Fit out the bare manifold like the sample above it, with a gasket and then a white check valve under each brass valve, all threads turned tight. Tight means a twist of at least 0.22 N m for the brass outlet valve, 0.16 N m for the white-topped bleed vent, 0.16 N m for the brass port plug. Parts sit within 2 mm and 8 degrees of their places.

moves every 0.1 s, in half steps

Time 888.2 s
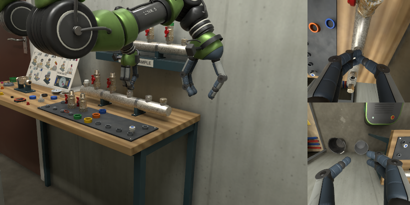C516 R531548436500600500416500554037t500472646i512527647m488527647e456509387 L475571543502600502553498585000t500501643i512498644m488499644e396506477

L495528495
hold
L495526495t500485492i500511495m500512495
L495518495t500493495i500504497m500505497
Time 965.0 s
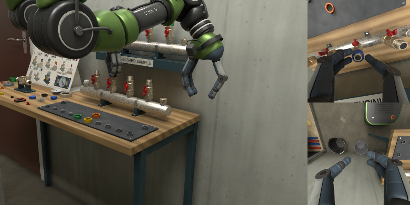C516 R531548437500600500416500554037t500472646i512527647m488527647e455509387 L454559558500600500448500585030t500524645i512477646m488477646e400503484

Lt500502500i500498500m500498500
L497484497t500502501
L494460491
L480450468
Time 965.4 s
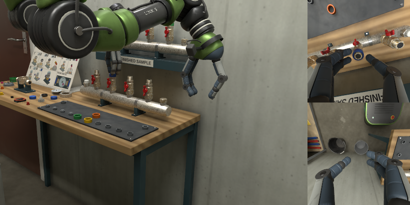C516 R531548437499600500416500554037t500472646i512527647m488527647e455509387 L454556558500600500448500585033t500526645i512475646m488475646e399504484

L459464429
L448496399
L449530384
L462560386
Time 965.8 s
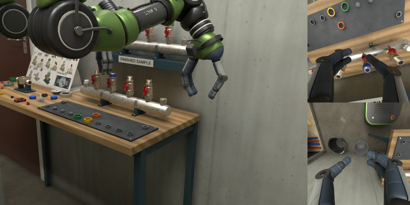C516 R531548436500600500416500554037t500472646i512527647m488527647e455509387 L446556541500600500448500585033t500526646i512475646m488475646e390508473

L476584395
L488600404
L494608411
L496598421
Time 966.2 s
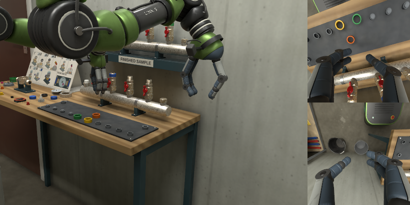C516 R531548436500600500416500554037t500472646i512527647m488527647e456509387 L444570527500600500448499585033t500526646i512475646m488475646e381509465

L497580435
L498552455
L497528476
L498510490
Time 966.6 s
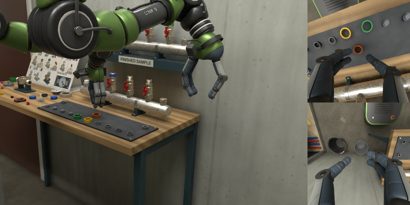C516 R531548436500600500416500554037t500472646i512527647m488527647e456509387 L443582518500600500448500585033t500526646i512475646m488475646e378509463

hold
hold
hold
L500512500
